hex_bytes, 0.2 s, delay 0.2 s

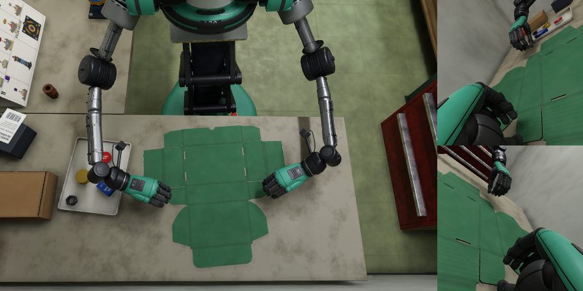R -157 1063 211, 37 92 -9, 89 -38 -24, 23, tips 15 28 124, 21 66 125, 4 66 125, -12 67 122, -28 69 109. L 209 1061 240, -34 93 -15, 84 37 38, 22, tips 15 -29 125, 21 -66 126, 4 -66 125, -12 -66 122, -28 -69 109. Base. Camera 1111, 3 94 34, 100 -3 0

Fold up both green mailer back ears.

7FD7D3874800800800C1780080080080080080080080080080080080080080080080B827867800800800C4C800800800800800800800800800800800800800800800800800800
